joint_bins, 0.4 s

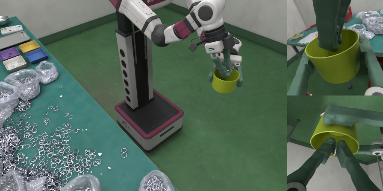R joints 58 2 81 7 -108 8, 622 -144 261, 45 9 -89, -19 98 0, 2. L joints 50 -12 32 -81 38 -106, 623 -143 232, 51 -86 -3, -86 -51 0, 79. Torso joints 741. Camera 917 -704 708, -59 43 -68, 62 78 -5

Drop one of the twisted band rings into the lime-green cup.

127 128 129 128 128 128 36 128 128 128 128 128 128 188 128
